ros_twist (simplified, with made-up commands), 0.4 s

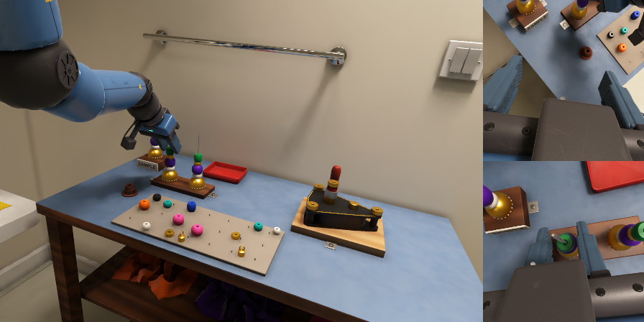R 595 -60 115, 65 3 -76, 5 -100 0, 32. L 464 120 239, 45 -45 -77, -70 -71 0, 94. Camera -67 -547 399, 86 35 -36, 41 -91 10

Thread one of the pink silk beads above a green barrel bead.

right_twist: {linear: {x: -0.038, y: -0.002, z: -0.001}, angular: {x: 0.00, y: 0.00, z: 0.00}}
right_gripper: {position: 0.032}
left_twist: {linear: {x: 0.000, y: 0.000, z: 0.000}, angular: {x: 0.00, y: 0.00, z: 0.00}}
left_gripper: {position: 0.094}
